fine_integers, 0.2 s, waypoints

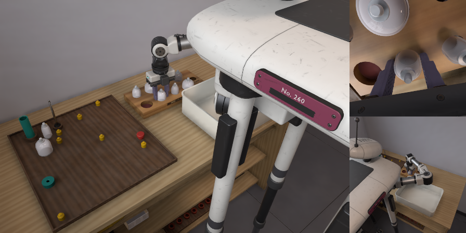R 652 -26 810, 0 0 -100, -13 -99 0, 41. Base. Camera -169 538 1528, 60 -47 -64, -61 -79 1
65182,-2561,81018,31321,-2103,53,4072,0,0,0

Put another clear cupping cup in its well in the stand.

65149,-2588,80994,31370,-2215,22,5072,13,22,-2
